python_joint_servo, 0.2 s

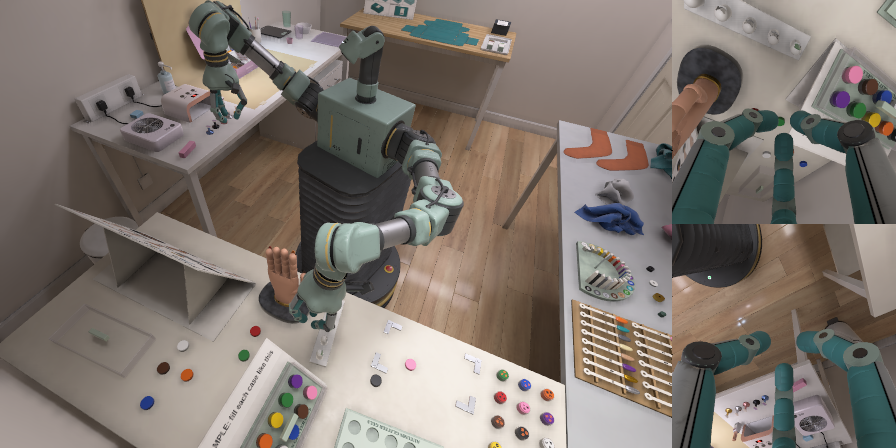R joints 149 45 -114 104 -91 125 -128, 374 -251 322, 0 1 -100, 74 -67 -1, 28, tips 0 -22 147, 19 11 147, -19 11 146. L joints 107 38 -94 56 -115 112 61, 641 325 184, 16 -14 -98, 21 97 -10, 14, tips 0 15 147, 13 -7 147, -13 -7 147. Torso joints 214. Base. Camera 891 552 844, -55 -40 -73, -63 77 6
right.servo_j([2.594, 0.794, -1.988, 1.821, -1.591, 2.183, -2.226])
right.gripper.move(0.028)
right.move_thumb(0.000, -0.022, 0.147)
right.move_index(0.019, 0.011, 0.147)
right.move_middle(-0.019, 0.011, 0.146)
left.servo_j([1.873, 0.658, -1.634, 0.979, -2.004, 1.961, 1.067])
left.gripper.move(0.014)
left.move_thumb(0.000, 0.015, 0.147)
left.move_index(0.013, -0.007, 0.147)
left.move_middle(-0.013, -0.007, 0.147)
torso.move(0.214)
base.move(0.000, 0.000, 0.000)

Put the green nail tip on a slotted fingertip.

right.servo_j([2.593, 0.793, -1.989, 1.819, -1.592, 2.183, -2.228])
left.servo_j([1.769, 0.719, -1.639, 0.966, -1.942, 1.878, 0.747])
